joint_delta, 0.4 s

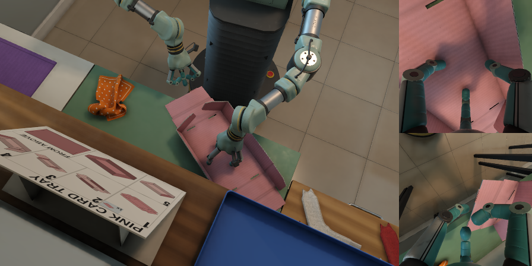R joints 99 52 -114 129 -130 61 -142, 448 -166 24, 30 31 -90, 80 43 42, 10, tips 0 0 146, 17 10 108, -17 10 108. L joints 85 7 -88 43 -118 82 -27, 706 48 25, 25 -19 -95, 73 -61 31, 80, tips 0 50 147, 43 -25 146, -39 -21 147. Torso joints 252. Base. Camera 1122 55 1191, -38 -8 -92, -28 96 3

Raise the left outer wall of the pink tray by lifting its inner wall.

R477490497489472493514499t500500501i500500500m500500500 L482500508490507485497507t500501500i500489502m498495500 B500500500
